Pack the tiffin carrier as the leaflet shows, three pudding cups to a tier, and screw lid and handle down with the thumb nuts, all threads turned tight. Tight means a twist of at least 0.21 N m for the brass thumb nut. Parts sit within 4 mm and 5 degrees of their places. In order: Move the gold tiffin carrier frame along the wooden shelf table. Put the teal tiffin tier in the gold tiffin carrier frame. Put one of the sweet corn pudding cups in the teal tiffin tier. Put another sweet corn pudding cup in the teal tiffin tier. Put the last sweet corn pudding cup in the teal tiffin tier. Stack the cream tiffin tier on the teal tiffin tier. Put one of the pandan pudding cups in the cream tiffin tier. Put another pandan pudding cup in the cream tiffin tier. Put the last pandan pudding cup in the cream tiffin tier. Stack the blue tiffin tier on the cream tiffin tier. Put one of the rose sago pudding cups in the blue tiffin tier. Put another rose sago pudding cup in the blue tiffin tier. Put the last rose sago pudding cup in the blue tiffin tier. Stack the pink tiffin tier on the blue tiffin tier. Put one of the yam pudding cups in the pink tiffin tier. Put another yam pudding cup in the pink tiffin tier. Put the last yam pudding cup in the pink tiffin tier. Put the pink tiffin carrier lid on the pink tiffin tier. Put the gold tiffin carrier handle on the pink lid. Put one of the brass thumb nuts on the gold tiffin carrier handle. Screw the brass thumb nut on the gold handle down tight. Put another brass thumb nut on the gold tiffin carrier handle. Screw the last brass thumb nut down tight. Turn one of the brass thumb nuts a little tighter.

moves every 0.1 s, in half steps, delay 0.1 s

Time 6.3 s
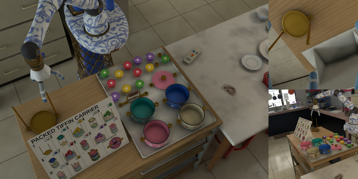C557 R395786440501600501587500451142t500418647i571541647m429541647e414711521

R447598447498552501500
R444602457498546501500
R440604468498542501500
R445608482498534501500
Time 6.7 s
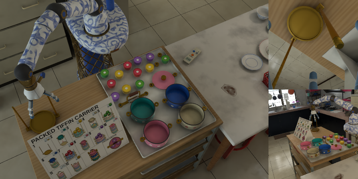C557 R381811429501600501560500420142t500418647i571541647m429541647e407734505

R453610491498526501500
R470606497499514502500
R486596498
R496576499498502501500
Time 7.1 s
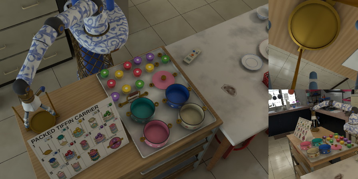C557 R375834428500600501550501413142t500418647i571541647m429541647e403748500

R498554499
R499528502
R500508500
hold
